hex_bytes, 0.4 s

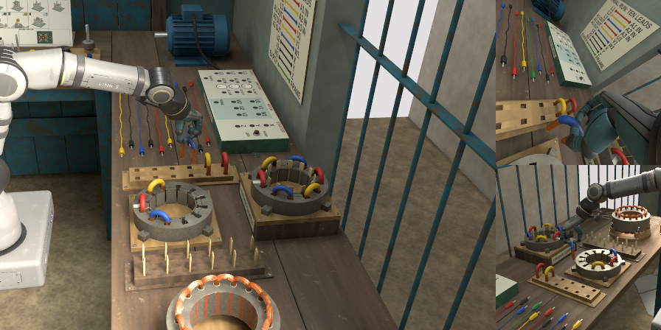R -98 679 1177, 0 100 0, 65 0 76, 3, tips 15 27 90, 16 48 92, 6 37 53. Base. Camera 1637, 4 53 85, 100 -7 0

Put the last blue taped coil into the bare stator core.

6E96949087F97FA49CFFF800800800800800800800800800800800800
